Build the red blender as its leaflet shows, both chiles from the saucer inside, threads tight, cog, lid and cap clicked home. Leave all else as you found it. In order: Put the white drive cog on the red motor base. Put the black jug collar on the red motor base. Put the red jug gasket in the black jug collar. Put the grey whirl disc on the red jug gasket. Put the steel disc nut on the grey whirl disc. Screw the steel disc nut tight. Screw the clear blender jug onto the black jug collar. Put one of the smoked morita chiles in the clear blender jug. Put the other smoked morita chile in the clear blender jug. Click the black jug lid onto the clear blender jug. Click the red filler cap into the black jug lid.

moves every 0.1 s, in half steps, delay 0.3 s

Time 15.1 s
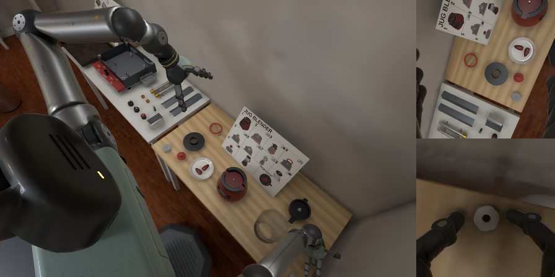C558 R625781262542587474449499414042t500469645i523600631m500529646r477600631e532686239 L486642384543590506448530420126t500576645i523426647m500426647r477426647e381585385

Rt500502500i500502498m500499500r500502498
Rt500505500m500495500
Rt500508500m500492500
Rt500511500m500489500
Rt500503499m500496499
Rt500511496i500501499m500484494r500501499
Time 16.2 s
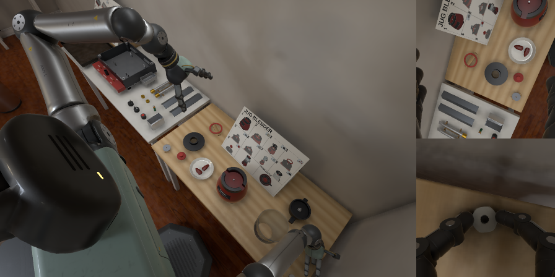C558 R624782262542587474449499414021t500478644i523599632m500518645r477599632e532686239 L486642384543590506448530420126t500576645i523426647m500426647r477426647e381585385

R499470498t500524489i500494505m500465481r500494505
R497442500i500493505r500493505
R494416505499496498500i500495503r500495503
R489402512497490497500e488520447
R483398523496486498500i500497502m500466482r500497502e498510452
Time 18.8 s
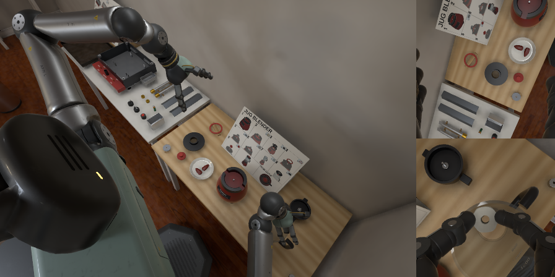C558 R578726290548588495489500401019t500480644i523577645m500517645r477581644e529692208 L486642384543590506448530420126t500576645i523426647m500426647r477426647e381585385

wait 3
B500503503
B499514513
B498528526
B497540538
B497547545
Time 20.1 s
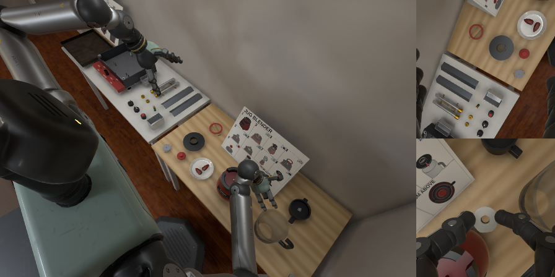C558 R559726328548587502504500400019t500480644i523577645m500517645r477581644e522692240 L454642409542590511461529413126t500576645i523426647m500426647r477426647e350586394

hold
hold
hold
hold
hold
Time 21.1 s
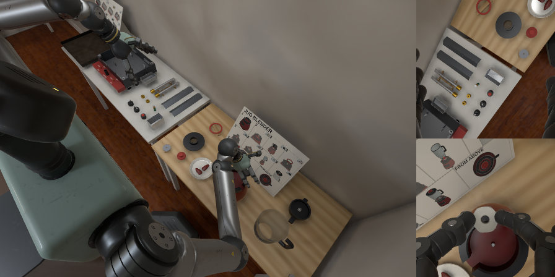C558 R545726349548587506512500401019t500480644i523577645m500517645r477581644e516692258 L434642420541590515468530410126t500576645i523426647m500426647r477426647e331585396

R487508498r500498501
R470522497
R459536493499496498500
R454548487496490495500t500522490
R456552486497484497500
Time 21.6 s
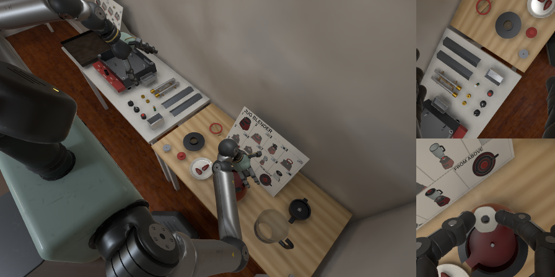C558 R544727348548588506512500401019t500480644i523577645m500517645r477580644e516692258 L434642419540590515468530410126t500576645i523426647m500426647r477426647e332585396

R463548485502482499500
R470544484503484500500
R480534489504490502500
R488520492504494502500
R496508495
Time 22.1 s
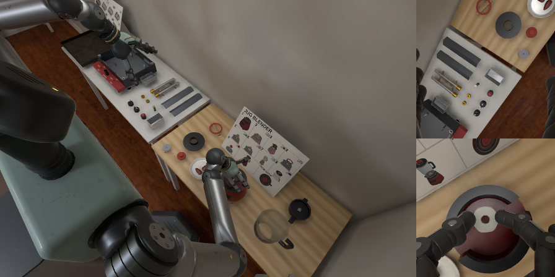C558 R533739346549586509522498402019t500480644i523577645m500517645r477578645e514694252 L434642419541590515468530410126t500576645i523426647m500426647r477426647e332585396

hold
hold
hold
R497500497
R497504497
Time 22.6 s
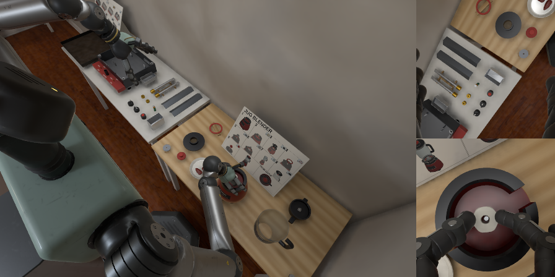C558 R531745345548586514527500404019t500480644i523577645m500517645r477578645e511696249 L434642419541590515468530410126t500576645i523426647m500426647r477426647e332585396

R500508497
R500510497
R499508498
R499508498
R497508497
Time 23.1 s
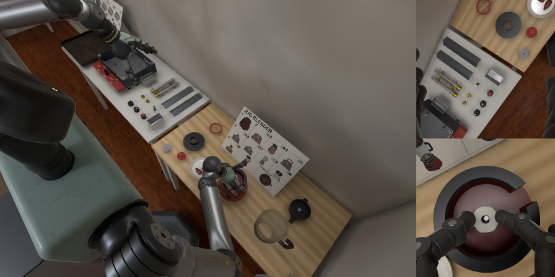C558 R531746345548586514527500404019t500480644i523577645m500517645r477578645e511696249 L434642419541590515468530410126t500576645i523426647m500426647r477426647e332585396

R499508496
R500508497
R500508497
R499508498
R500508497
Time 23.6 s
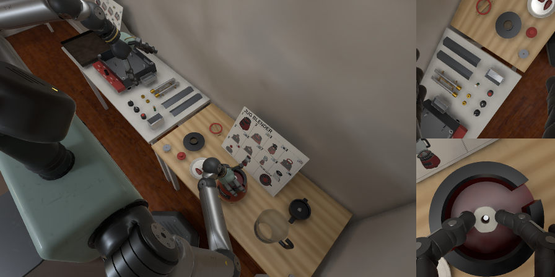C558 R530749345548587514527500404019t500480644i523577645m500517645r477578645e510697248 L434642419541590515468530410126t500576645i523426647m500426647r477426647e332585396

R500508497
R500508497
R499508498
R499508498
R499510496
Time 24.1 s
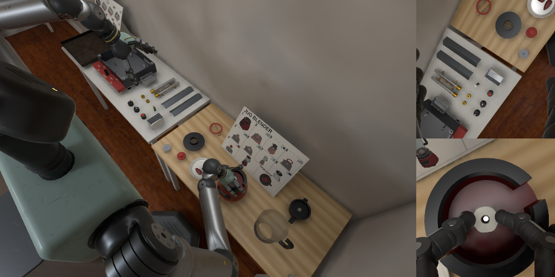C558 R530751345548586514527500404019t500480644i523577645m500517645r477578645e509697249 L434642419541590515468530410126t500576645i523426647m500426647r477426647e332585396

R500508497
R500498497
hold
hold
R499500498
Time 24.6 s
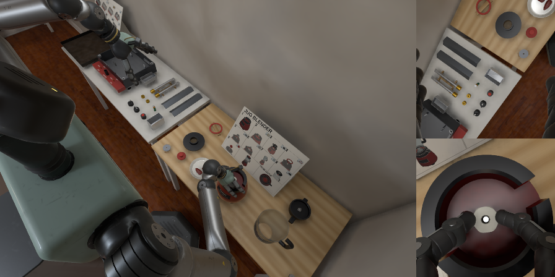C558 R530753345548586514527500404019t500481644i523577645m500517645r477578645e508698249 L434642419541590515468530410126t500576645i523426647m500426647r477426647e332585396

hold
hold
R499498498t500519492m500471487
Rt500508497m500487496
R499496498t500499500m500499500
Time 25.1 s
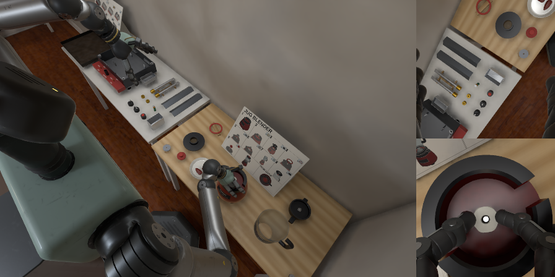C558 R530753345548586514527500404019t500481644i523577645m500517645r477578645e508698249 L434642419541590515468530410126t500576645i523426647m500426647r477426647e332585396

Rm500500499
R500494497t500499500m500500499
R500490497t500499500
R500484497t500497500i500503499m500502500r500503499
R500480497t500496500m500503500
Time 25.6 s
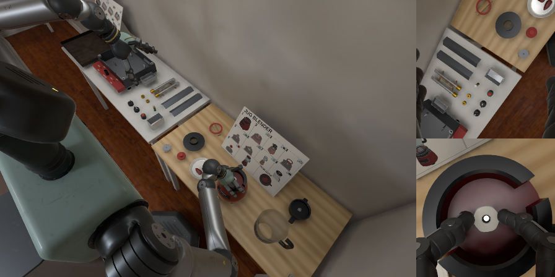C558 R530752345548586514527500404023t500479644i523577645m500520646r477578645e508698249 L434642419541590515468530410126t500576645i523426647m500426647r477426647e332585396

R500484497m500503500r500502499
Ri500511494r500510494
Rt500498501i500514492m500502501r500512493
Ri500514492r500513491
Rt500500501i500515489m500500501r500515489
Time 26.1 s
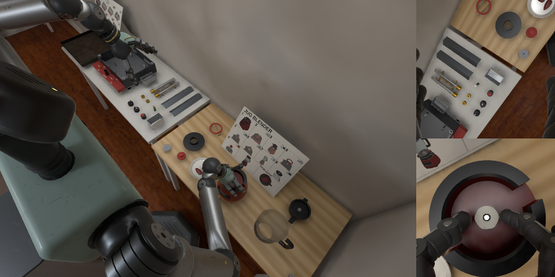C558 R530749345548586514527500404030t500475644i523580644m500523646r477581644e510697249 L434642419541590515468530410126t500576645i523426647m500426647r477426647e332585396

R497500497t500504500i500510492m500495500
R495500497t500508500m500492500
R496502495t500511500m500489500
Rt500506500m500495500
R500502497t500507498i500498502m500488496r500499500
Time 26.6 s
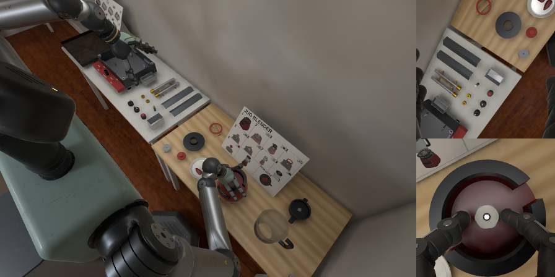C558 R530749345548586514527500404028t500476645i523601630m500522647r477602630e510697249 L434642419541590515468530410126t500576645i523426647m500426647r477426647e332585396

R500502497t500501500i500501500m500498500r500501499
R499502498t500504500m500500501
R499504498t500504499i500499501m500493497r500502498
R499506498i500498502m500491496r500500499
R499508498t500504498i500497502m500489496r500499501
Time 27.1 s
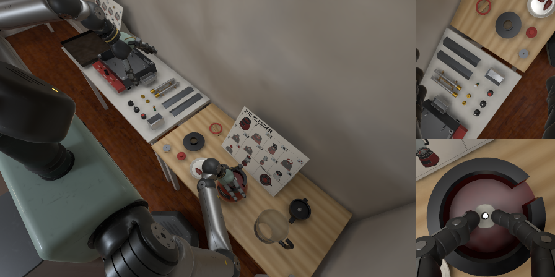C558 R530750344548586514527500404011t500485644i523603629m500513647r477600632e510697249 L434642419541590515468530410126t500576645i523426647m500426647r477426647e332585396

R499512498t500504498i500496503m500489496r500499501
R499514498i500497503m500487495
R499518498t500505498i500494505m500486495r500499501
R497518500t500506497m500485494
R499520498t500507497i500497502m500483493r500498501
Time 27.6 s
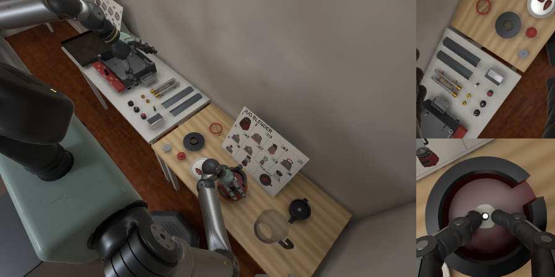C558 R530751344549586514527500404008t500487643i523598633m500514646r477598634e509697249 L434642419541590515468530410126t500576645i523426647m500426647r477426647e332585396

Rm500482493
R499518498t500508497m500481493r500499501
Rt500509497i500498501m500479492r500496503
R499516498t500508497i500497502m500480492r500495504
R499506498t500494503i500501500m500496500r500498501
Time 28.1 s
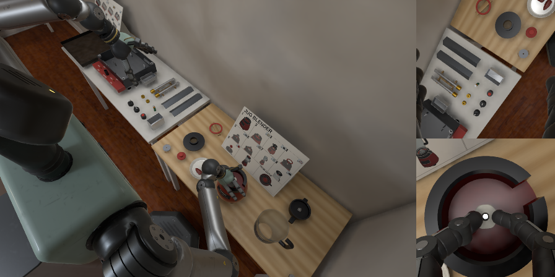C558 R530751344549586514527500404009t500488643i523593637m500514645r477595635e509697249 L434642419541590515468530410126t500576645i523426647m500426647r477426647e332585396

R497492497t500464507i500507495m500529506r500506495
R499468498500500500500t500451505i500510492m500549502
R503442497t500448499i500507494m500552499r500510492
R507418496502502496500t500467495i500505496
R517406496499506493500t500476494
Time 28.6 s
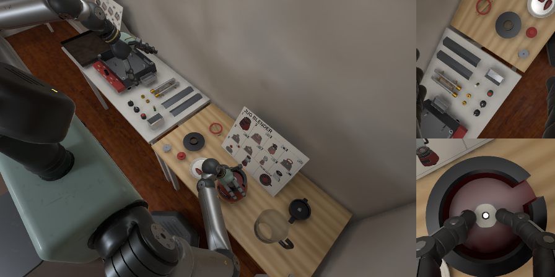C558 R530750345548586513527500404037t500472649i523596635m500527650r477595636e510697249 L434642420540590515468529410126t500576645i523426647m500426647r477426647e332585396

R540408494498508491500t500489496
R562420491499508490500t500494498
R580442486499508490500
R594462479499510490500t500499500
R600482474501512489500t500501500
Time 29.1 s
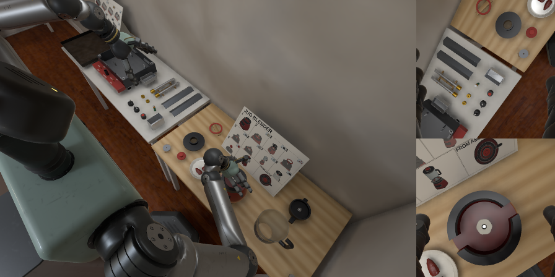C558 R536727344554583511523498403123t500429645i523603629m500570647r477603629e522688252 L434642419541590515468530410126t500576645i523426647m500426647r477426647e332585396

R601498473501512489500
R601510470501512492500
R599518467502514493500
R595528465502514493500
R592532465502514493500
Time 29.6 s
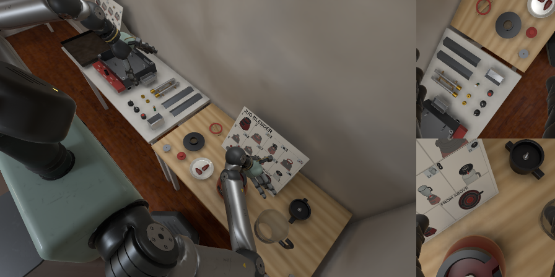C558 R562721338562578505513496401123t500429645i523603629m500570647r477603629e526685248 L434642419541590515468530410126t500576645i523426647m500426647r477426647e332585396

R589538462502516496500
R588542461502516499500
R582548460502516499500e477518520
R579554457502516499500e484512522
R575558456503516500500
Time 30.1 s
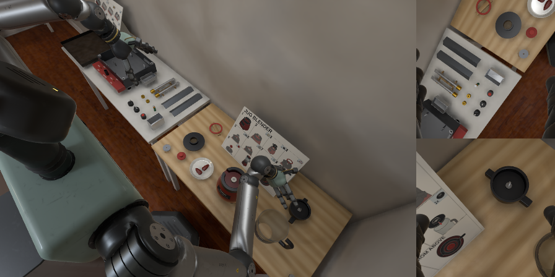C558 R588730329565576497499497400123t500429645i523603629m500570647r477603629e520690248 L434642419541590515468530410126t500576645i523426647m500426647r477426647e332585396

R567562458504514499500
R555560463503512497500
R543558468502512499500
R527550479503508500500
R515544487503506500500
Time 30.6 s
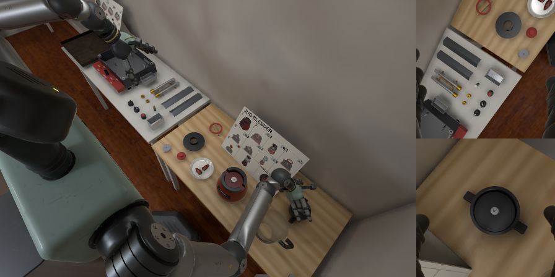C558 R607744319564576490485499401123t500429645i523603629m500570647r477603629e515694254 L434642419541590515468530410126t500576645i523426647m500426647r477426647e332585396

R505524493
R500506497
hold
hold
R499518498
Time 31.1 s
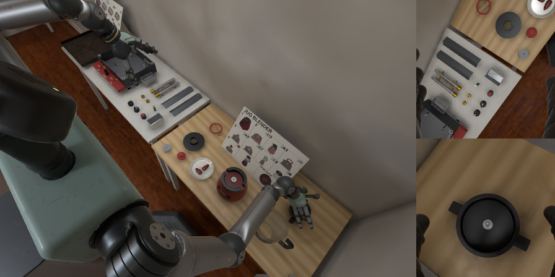C558 R614756313563577486478500402123t500429645i523603629m500570647r477603629e514694261 L434642419541590515468530410126t500576645i523426647m500426647r477426647e332585396

R499540498
R497554500e502494527
R499556498e505492530
R499550498e502492533
R497544497e502494533
R499532496500502500500e505492527
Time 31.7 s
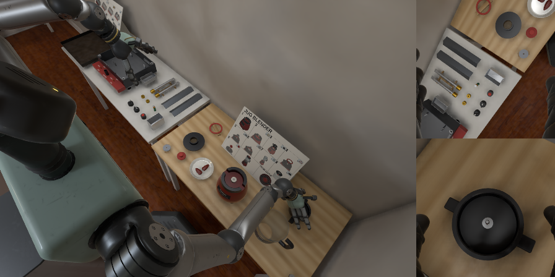C558 R614762313563577486478500402123t500429645i523603629m500570647r477603629e514693264 L434642419541590515468530410126t500576645i523426647m500426647r477426647e332585396

R499522498e505492524
R499510498e502494514
Re501496507
hold
hold
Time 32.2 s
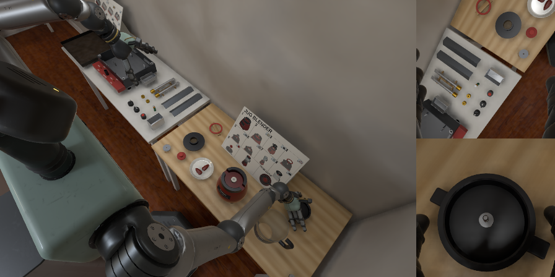C558 R614775313563576485477500403123t500429645i523603629m500570647r477603629e514692271 L434642419541590515468530410126t500576645i523426647m500426647r477426647e332585396

Rt500502500m500499499
Rt500506500m500496499
Rt500509500m500492500
Rt500510500m500491500
Rt500509500m500490500
Rt500507500m500495500
Rt500502500m500499500
Rt500504502i500499501m500482501r500498502
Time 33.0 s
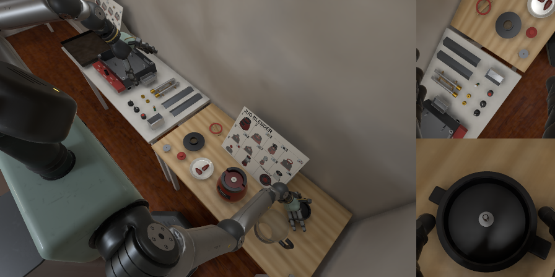C558 R614775314563577485478500403107t500437645i523603629m500562647r477603629e514692271 L434642419541590515468530410126t500576645i523426647m500426647r477426647e332585396

Rt500516503i500496504m500464499r500495504
Rt500528501i500493506m500452494r500492506
R499496496i500493506m500457495r500494505
R499474498t500533499i500493505m500455493r500494505
R497448500500498500500t500531499i500493505m500456493r500493505
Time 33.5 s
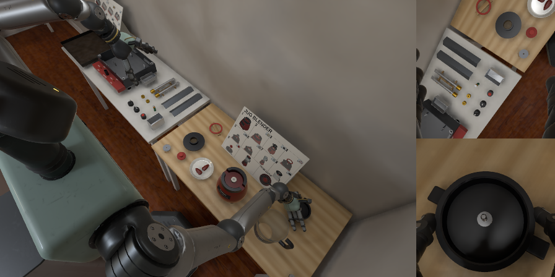C558 R614775314563576485478500403098t500440645i523602630m500556647r477602630e514692271 L434642419541590515468530410126t500576645i523426647m500426647r477426647e332585396

R491424502498494501500t500529500i500494504m500458494
R481408506495490504500t500527500i500493504m500459495r500496503
R472402511492484507500t500525500m500461495r500495503e506500449
R463404516494482508500t500524500i500495503m500463496e507498454
R456410517495480510500t500523500i500495503m500465496r500498501
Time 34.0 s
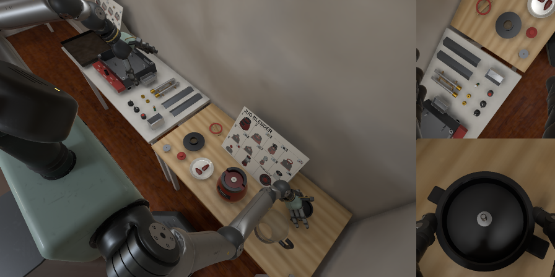C558 R613766314563577486480499402096t500440646i523591639m500554647r477590639e513694264 L434642419540590515468530410126t500576645i523426647m500426647r477426647e332585396

R452410518496478511500t500522501i500495502m500466497r500498501
R448414516498476510500i500497501m500467497r500498501
R447418515502478509500t500521501i500498501m500468497r500497501
R450426512504482507500t500524500i500497501m500464496
R455436510502486506500t500531499m500456493r500497501
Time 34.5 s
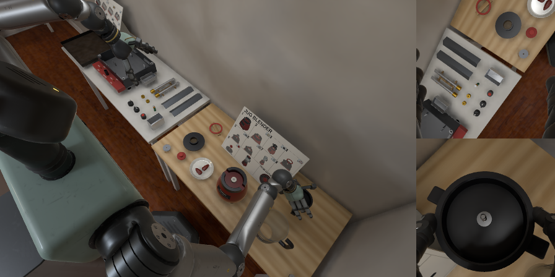C558 R603741318558581493497494400096t500440645i523582644m500555647r477585642e513695252 L434642419540590515468530410126t500576645i523426647m500426647r477426647e332585396

R461450507501490504500t500532499m500454492r500496502
R471464504503494503500t500533499m500453492r500496502
R484480500501496502500
hold
hold
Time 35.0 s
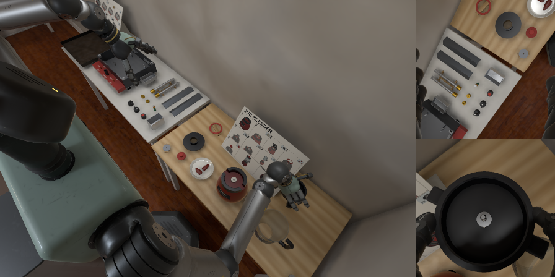C558 R590723322554584503513496401096t500440645i523577645m500554647r477581644e508697248 L434642419541590515468530410126t500576645i523426647m500426647r477426647e332585396

hold
B501499500
B505493500
B512481500
R505500496 B520469500
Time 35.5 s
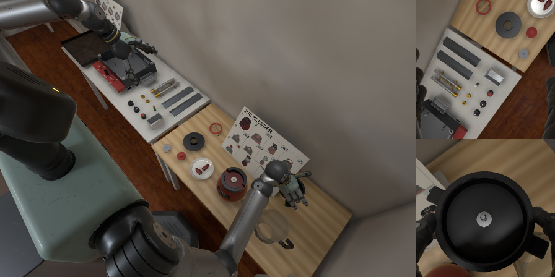C558 R588721322553584505515496401096t500440645i523577645m500554647r477578645e508698248 L434642419541590515468530410126t500576645i523426647m500426647r477426647e332585396

B526459499
B530453499
B531450499
B529454499
B524462499
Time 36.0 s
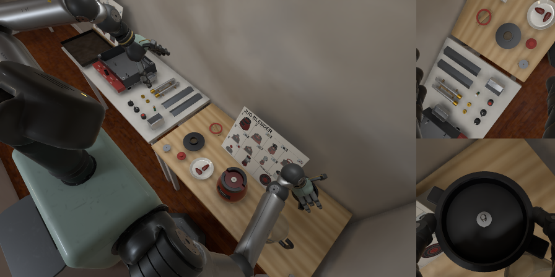C558 R605720318554584505514496401096t500440645i523577645m500554647r477578645e521698245 L451642415541590515468530410126t500576645i523426647m500426647r477426647e346584393

B517474500
B509487500
hold
hold
hold
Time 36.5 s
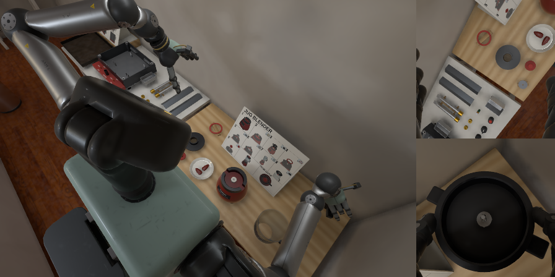C558 R630721311553585505515497401096t500440645i523577645m500554647r477578645e547698238 L476642408540590515468530410126t500576645i523426647m500426647r477426647e371586387

hold
hold
hold
hold
hold
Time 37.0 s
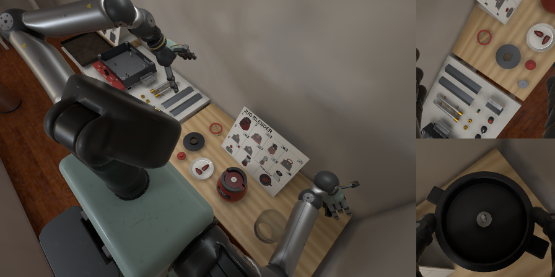C558 R628720312554584505514496401096t500440645i523577645m500554647r477578645e548698238 L474642409541590515468530410126t500576645i523426647m500426647r477426647e372585387

hold
R493496501
R475500511
R453502525500498500500
R427502538497488503500
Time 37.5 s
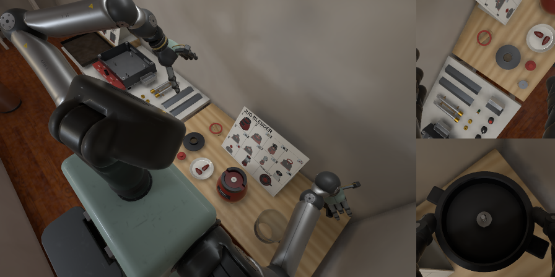C558 R628721311553584505514496401096t500440645i523577645m500554647r477578645e548698238 L475642409541590515468530410126t500576645i523426647m500426647r477426647e372585387

R411502543497478505500
R402504546497472505500
R402504546497470505500
R403506544498466504500
R405508543500464506500
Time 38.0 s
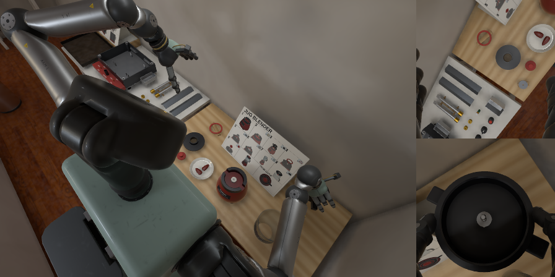C558 R611722321551586509525495403096t500440645i523577645m500554647r477578645e548698236 L475642409540590515468530410126t500576645i523426647m500426647r477426647e372585387

R408510538500464506500
R410508536503464503500
R410510534504462502500
R413510531506464500500
R413512531507464499500
